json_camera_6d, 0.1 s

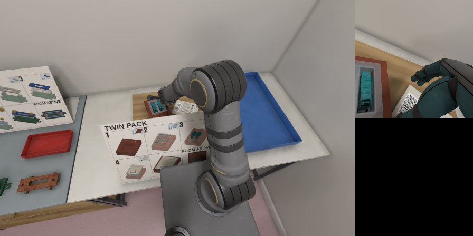R -41 -84 809, -13 48 87, 32 -81 49, 65, tips 13 2 106, 18 79 106, 4 82 105. Base. Head -10 57. Camera 731, 0 -54 -84
{"arm": {"position": [-0.041, -0.084, 0.809], "rotation": [-0.938, -0.343, 0.051, 0.322, -0.807, 0.495], "gripper": 0.065, "thumb": [0.013, 0.002, 0.106], "index": [0.018, 0.079, 0.106], "middle": [0.004, 0.082, 0.105]}, "base": [0.000, 0.000, 0.000], "head": [-0.170, 1.001]}

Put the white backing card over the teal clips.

{"arm": {"position": [-0.023, -0.080, 0.814], "rotation": [-0.995, -0.055, -0.081, 0.005, -0.852, 0.523], "gripper": 0.076, "thumb": [0.012, -0.005, 0.104], "index": [0.018, 0.084, 0.105], "middle": [0.004, 0.084, 0.105]}, "base": [0.000, 0.000, 0.000], "head": [-0.169, 0.999]}
